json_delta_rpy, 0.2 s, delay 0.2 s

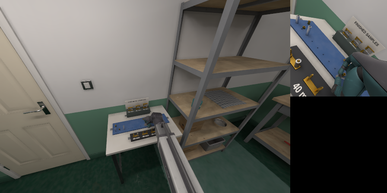R 660 216 67, 0 -1 -100, 83 56 0, 0, tips 18 36 104, 19 58 104, 7 32 70, -8 28 64, -17 31 57. Base. Camera 43 180 783, 84 8 -53, 9 -100 0

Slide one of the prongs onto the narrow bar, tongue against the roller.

{"arm": {"position": {"x": -21.2, "y": 26.3, "z": 1.1}, "rotation": {"roll": 0.4, "pitch": 0.1, "yaw": -12.1}}}
